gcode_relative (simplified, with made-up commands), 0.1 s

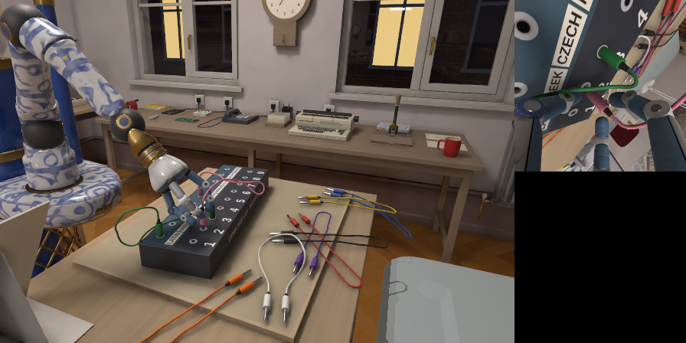R 656 -24 115, 68 9 -72, 72 11 69, 36, tips 0 -33 148, 19 10 146, -19 14 146. Base. Camera 1095 -556 478, -45 82 -36, 87 49 1

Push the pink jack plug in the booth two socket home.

G91 G1 X0.3 Y-0.1 Z3.0 A0.2 B0.0 C0.0 S36.8
M100 (middle) -0.5 -0.9 0.0
